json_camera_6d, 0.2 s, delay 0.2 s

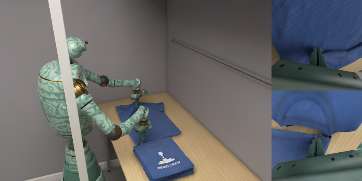R 53 335 1745, 4 91 41, -69 32 -65, 3. L 9 135 2197, 1 95 33, -47 29 -83, 2. Base. Camera 1072, -4 -91 -41
{"right": {"position": [0.053, 0.335, 1.745], "rotation": [0.721, 0.257, -0.644, -0.692, 0.317, -0.649], "gripper": 0.003}, "left": {"position": [0.009, 0.135, 2.197], "rotation": [0.882, 0.142, -0.450, -0.471, 0.294, -0.832], "gripper": 0.002}, "base": [0.000, 0.000, 0.000]}

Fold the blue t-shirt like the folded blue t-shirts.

{"right": {"position": [0.053, 0.335, 1.745], "rotation": [0.722, 0.257, -0.643, -0.691, 0.317, -0.650], "gripper": 0.000}, "left": {"position": [0.019, 0.145, 2.211], "rotation": [0.914, 0.063, -0.401, -0.402, 0.290, -0.869], "gripper": 0.000}, "base": [0.000, 0.000, 0.000]}
